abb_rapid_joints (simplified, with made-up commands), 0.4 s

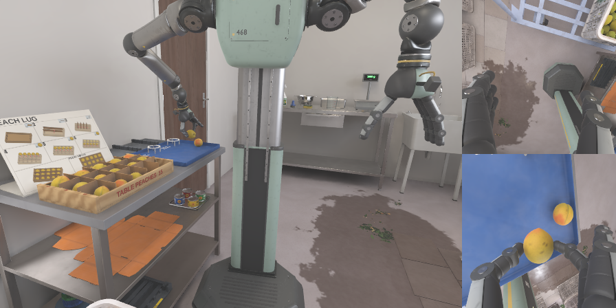R joints -49 70 -97 92 38 -12 -80, -369 -422 117, -32 12 -94, -86 37 35, 42, tips 0 -31 145, 23 88 141, 0 28 146, -23 87 142. L joints -44 131 17 120 -47 9 -125, 430 365 304, 0 0 -100, 0 -100 0, 126, tips 0 76 145, 23 -74 147, 0 -74 147, -23 -74 147. Torso joints 937. Base. Camera 1098 89 421, -95 -17 -27, -18 98 2
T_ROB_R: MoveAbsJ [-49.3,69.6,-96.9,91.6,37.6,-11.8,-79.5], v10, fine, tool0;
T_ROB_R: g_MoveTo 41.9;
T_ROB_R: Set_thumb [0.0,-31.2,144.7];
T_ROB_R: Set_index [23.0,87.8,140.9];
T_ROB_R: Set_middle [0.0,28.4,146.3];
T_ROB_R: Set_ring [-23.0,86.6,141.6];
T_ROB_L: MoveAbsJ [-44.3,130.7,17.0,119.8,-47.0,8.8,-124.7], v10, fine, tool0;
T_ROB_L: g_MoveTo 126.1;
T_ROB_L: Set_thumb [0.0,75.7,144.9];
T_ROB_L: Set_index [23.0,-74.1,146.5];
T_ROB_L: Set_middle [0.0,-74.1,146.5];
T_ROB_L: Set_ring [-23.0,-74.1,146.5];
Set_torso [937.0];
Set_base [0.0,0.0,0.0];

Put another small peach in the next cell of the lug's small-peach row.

T_ROB_R: MoveAbsJ [-46.2,82.2,-94.3,106.7,34.2,-12.5,-74.8], v300, fine, tool0;
T_ROB_R: g_MoveTo 27.0;
T_ROB_R: Set_thumb [0.0,-18.6,141.9];
T_ROB_R: Set_index [23.0,88.3,140.3];
T_ROB_R: Set_middle [0.0,9.6,141.2];
T_ROB_R: Set_ring [-23.0,88.2,140.2];
Set_base [0.1,0.1,0.0];
